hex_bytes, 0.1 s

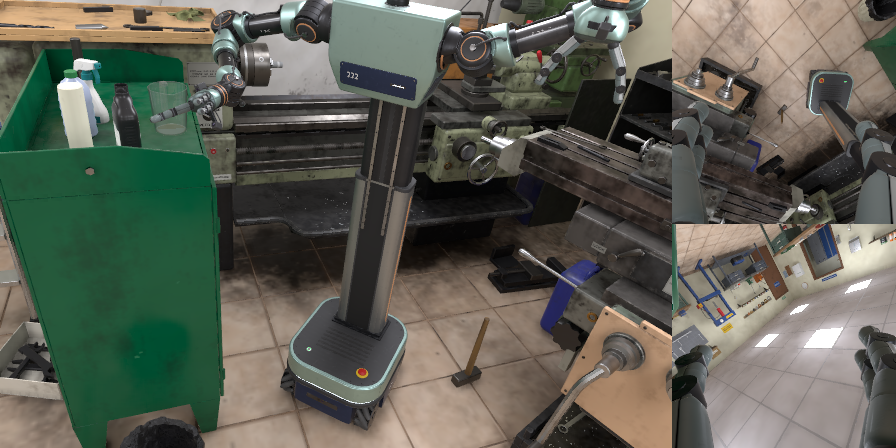R -343 470 1168, -38 -3 -92, 84 -42 -34, 126, tips 0 -75 146, 12 74 147, -12 74 147. L 512 260 979, 0 100 0, -90 0 44, 126, tips 0 75 145, 12 -74 147, -12 -74 147. Camera 1776, 5 54 84, 100 -10 0

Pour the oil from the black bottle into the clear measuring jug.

8096FF73B92376C7CB0008008008008008008008008008007F58037FD800800800000800800800800800800800800800
